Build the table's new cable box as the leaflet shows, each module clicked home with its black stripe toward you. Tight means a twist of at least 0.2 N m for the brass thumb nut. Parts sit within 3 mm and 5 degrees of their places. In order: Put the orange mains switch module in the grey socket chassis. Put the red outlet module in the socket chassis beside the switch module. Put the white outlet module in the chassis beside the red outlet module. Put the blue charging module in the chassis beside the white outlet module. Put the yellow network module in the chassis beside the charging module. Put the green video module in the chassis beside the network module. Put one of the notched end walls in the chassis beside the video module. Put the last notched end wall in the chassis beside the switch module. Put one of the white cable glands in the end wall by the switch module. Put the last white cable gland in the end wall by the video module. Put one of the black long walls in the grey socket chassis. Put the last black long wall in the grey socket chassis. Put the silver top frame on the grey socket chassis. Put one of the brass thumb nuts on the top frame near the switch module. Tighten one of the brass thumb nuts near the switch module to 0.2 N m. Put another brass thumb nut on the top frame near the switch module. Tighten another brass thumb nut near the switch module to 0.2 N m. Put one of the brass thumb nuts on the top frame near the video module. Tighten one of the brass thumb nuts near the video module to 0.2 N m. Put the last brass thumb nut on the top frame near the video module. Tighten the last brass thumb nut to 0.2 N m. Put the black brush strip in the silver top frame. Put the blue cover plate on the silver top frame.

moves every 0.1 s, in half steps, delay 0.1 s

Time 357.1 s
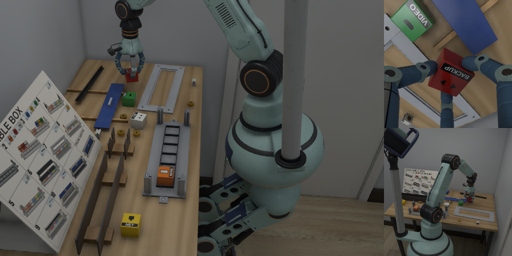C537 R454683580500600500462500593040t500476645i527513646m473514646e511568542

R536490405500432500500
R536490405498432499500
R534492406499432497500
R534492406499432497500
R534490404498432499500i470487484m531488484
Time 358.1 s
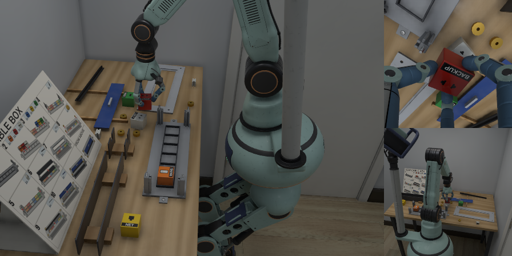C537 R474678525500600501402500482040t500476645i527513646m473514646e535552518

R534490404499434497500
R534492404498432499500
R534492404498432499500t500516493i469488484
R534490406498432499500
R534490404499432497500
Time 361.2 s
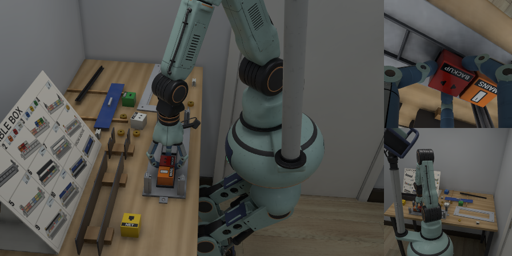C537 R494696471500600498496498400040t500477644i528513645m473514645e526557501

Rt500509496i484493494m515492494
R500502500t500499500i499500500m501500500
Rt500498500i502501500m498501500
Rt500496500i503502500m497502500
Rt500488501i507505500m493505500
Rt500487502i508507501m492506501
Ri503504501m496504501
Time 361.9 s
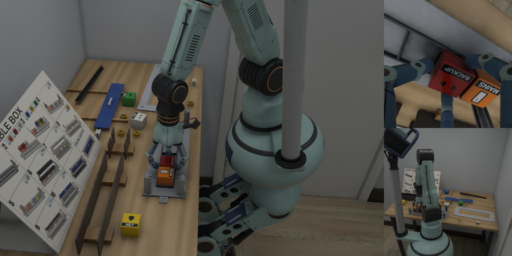C537 R494696471500600498496498400055t500467645i533517646m467517646e525557501

hold
Rm501500500
Rt500499500
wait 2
R500492500
R500478500
R499462504500506500500
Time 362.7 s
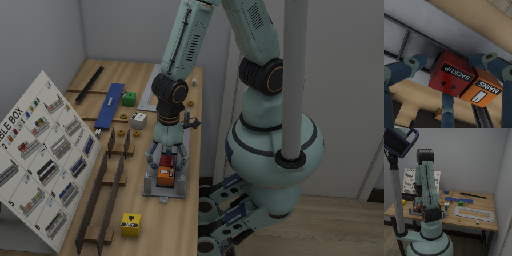C537 R494695471500600498496498400064t500460646i535520647m465520647e527556502

R494450511500520500500
R488456521499538497500
R483476534500556496500
R480490542500570496500
R477496543500574496500
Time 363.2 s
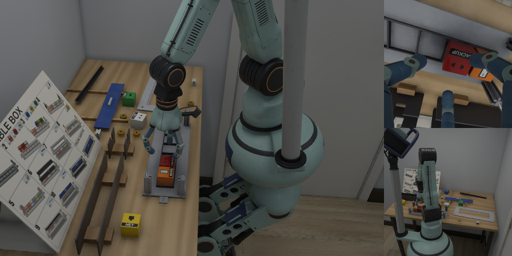C537 R491685476501600498463498407064t500460646i535520647m465520647e534553509

R476498547501580496500
R474500552501586496500
R473500554501590496500
R473498554501590496500
R472498551502590494500
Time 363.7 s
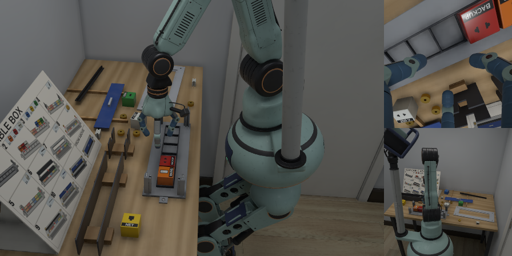C537 R484685490502600497407501462064t500460646i535520647m465520647e532553512

R474498552502592494500
R473498554502592494500
R473498554502590494500
R474500552502590494500
R472500551504592495500
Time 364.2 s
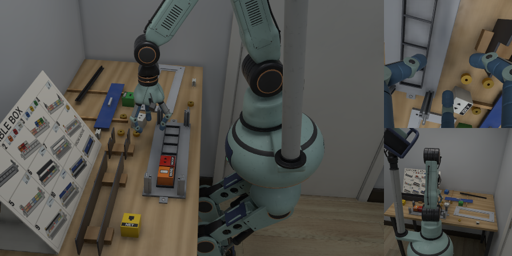C537 R477684504505600495411506546064t500460646i535520647m465520647e529554515

R473498554505590493500
R473498554505590493500
R474500552504588495500
R476500547504582495500
R477504543504576495500
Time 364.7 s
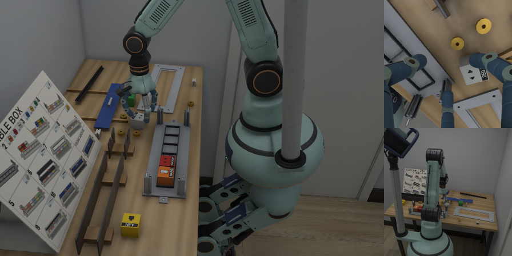C537 R470684517506600494468507594064t500460646i535520647m465520647e525556518

R481512540504570495500
R484518532504554495500
R488522519503534497500
R495518509503516499500
hold
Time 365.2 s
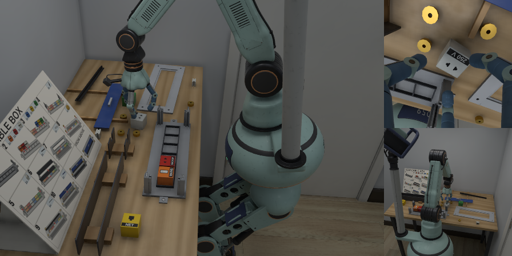C537 R465688527507600494525504597064t500460646i535520647m465520647e518560521

hold
hold
R500500500
R500504500
R500518500
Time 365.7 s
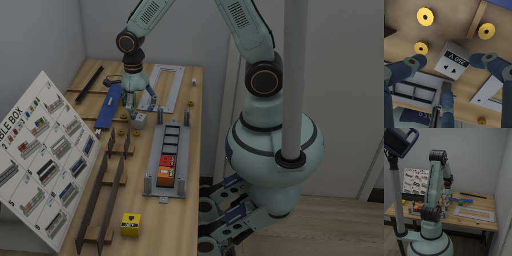C537 R465689527507600494526504597064t500460646i535520647m465520647e517560521

R500532500
R500540500
R500538500
R502524501
hold
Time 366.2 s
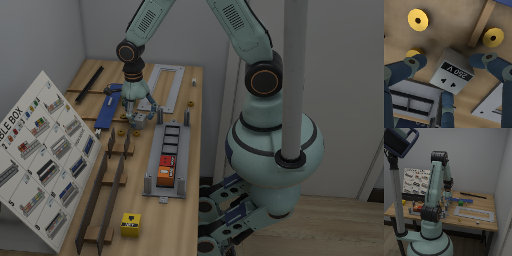C537 R465697527507600494526504597064t500460646i535520647m465520647e512564522

hold
hold
Rt500506500i495497500m505497500
Rt500512500i489494500m511494500
Rt500512500i489494500
Rt500512500i489494500m511494500
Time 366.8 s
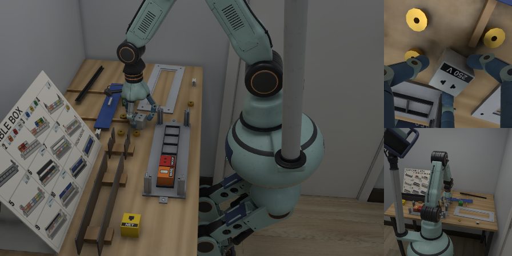C537 R466697527507600494526504597049t500469647i529516647m471516647e512564522

Rt500504500i497500499m503500499
Rt500504498i489495496m511495496
Rt500513493i477489489m523489489
Rt500520489i468483482m532483482
Ri469485483m531484483
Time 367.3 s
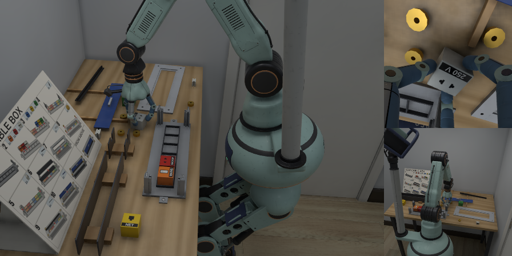C537 R466697527507600494526504597042t500476645i528514647m472514646e512564522

Rt500518491
Rt500517492m530485484
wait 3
R500498500
R500486500
R501472498499498502500
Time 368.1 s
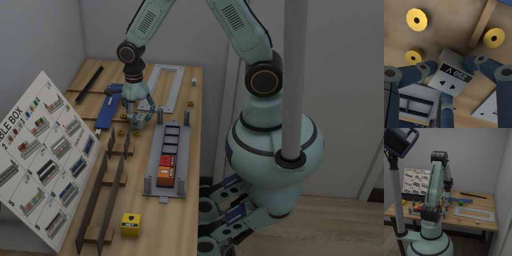C537 R466697527507600494526504597041t500476645i527513646m473514646e512564522

R505454493499486502500
R509444486499470502500
R516458476499450504500
R520476469498432506500i468486483m531486484
R522486464498422506500
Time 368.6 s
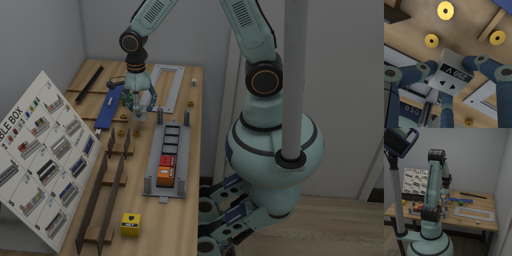C537 R468686523506600495497505600041t500476645i527513646m473514646e521558520

R523490462500420506500
R526494461500416506500
R528494459500410506500
R528494459500408506500
R526492459500410504500
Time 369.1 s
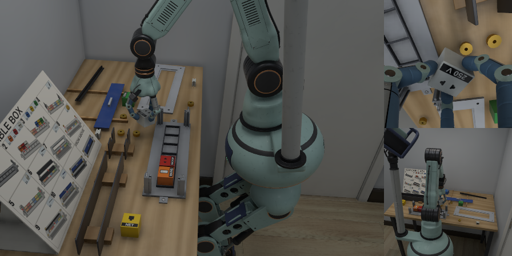C537 R476683511502600498420502560041t500476645i527514646m473514646e531554516

R526492459503410503500
R529494457503410503500
R529494457503410503500
R526494459503410503500
R526494459503410503500
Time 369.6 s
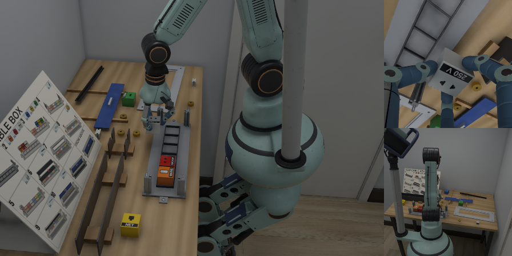C537 R482682501499600501401499488041t500476645i527514646m473514646e536552515

R528492459504410501500i468487483m532487484
R528492459506410500500
R526494459506412500500
R524496460506416500500
R524498464506424500500
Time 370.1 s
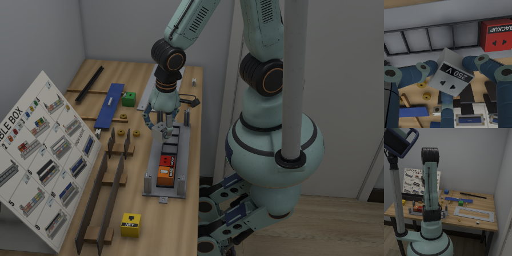C537 R490680489495600504450501413041t500477645i527514646m473514646e542550514

R523504468504430500500
R519512473504438500500
R512518481504458500500
R506520489501478498500
R503512497t500516493i467488483
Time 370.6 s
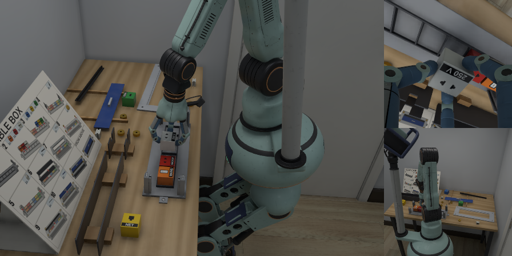C537 R494683483493600505496505400041t500477645i527514646m473514646e540551512

R503504499500498500500
R500500500
hold
hold
hold
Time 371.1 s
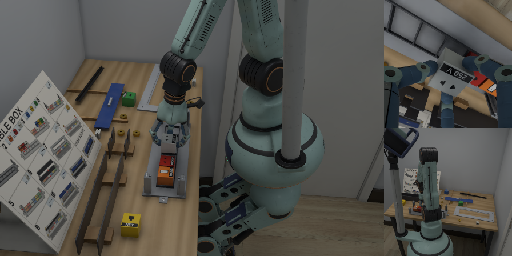C537 R494684483493600505497505400041t500477645i527514646m473514646e539551511

R500506500496502499500
R499512502492502499500
R499528502
R499540502
R500540500
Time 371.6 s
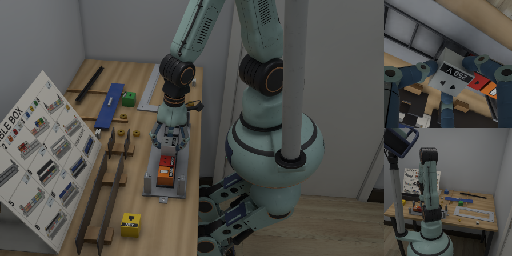C537 R494688483494600502496501400041t500477645i527514646m473514646e537552510

R500534500
R502528501
R502524501
R500524500
R498526499t500517492i470484485m530484485
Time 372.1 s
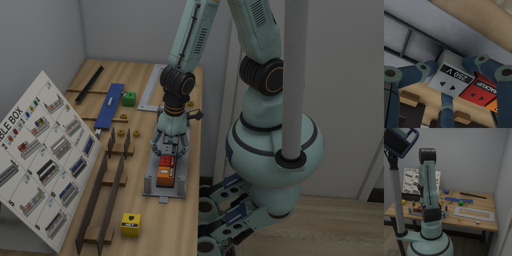C537 R494696483493600501496501400040t500477644i527514646m472514646e529555506

R498514499
R500502500
R500502500
R500502500
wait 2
Rt500509496i484492494m516492494
Rt500501500i499500500m501500500
Rt500498500i502501500m498501500
Rt500496500i503502500m497502500
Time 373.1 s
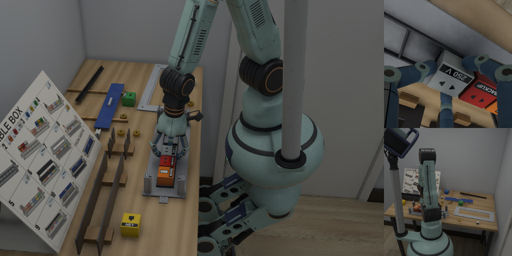C537 R494696483494600502496501400042t500475645i528513646m471513646e529555506

Rt500488501i507505500m493505500
Rt500487501i508507500m493507500
Rt500491501i504504500m497504500
Rt500496501
hold
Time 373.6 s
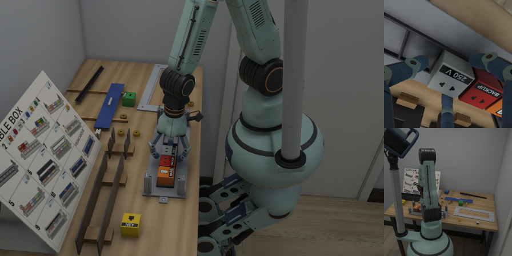C537 R494696483494600502496502400064t500462646i536520646m464520646e528555506

Rm501500500
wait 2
R500494500
R497482501t500499500
R497468501
R497462503
R488458510498500499500
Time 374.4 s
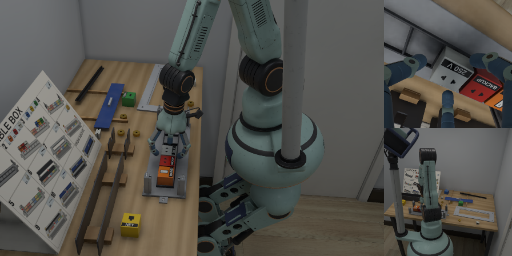C537 R494691483493600502496501400065t500460646i535520646m465520646e534553509

R471458521498502499500
R453452534497506501500
R437440547497508501500
R426432553496508500500
R420434558496508500500
